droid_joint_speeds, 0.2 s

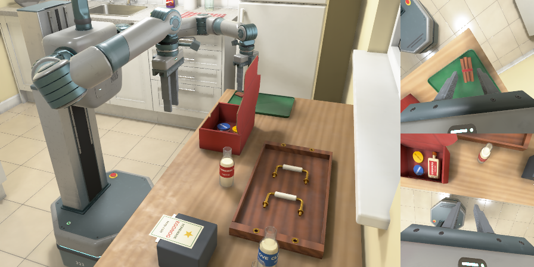R joints 109 47 -83 110 -70 105 -113, 528 -244 232, 0 1 -100, 0 -100 -1, 40. L joints 90 55 -85 95 91 -95 14, 623 376 56, 0 0 -100, 45 89 0, 59. Torso joints 549. Base. Camera 966 -1162 714, -30 81 -50, 94 34 -1

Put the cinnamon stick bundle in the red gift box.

[0.00, 0.00, 0.00, 0.00, 0.00, 0.00, 0.00, 0.68, -0.17, -0.01, -0.03, 0.02, -0.12, 0.16, 0.02, 0.54, 0.000, 0.000, 0.000, 0.00]
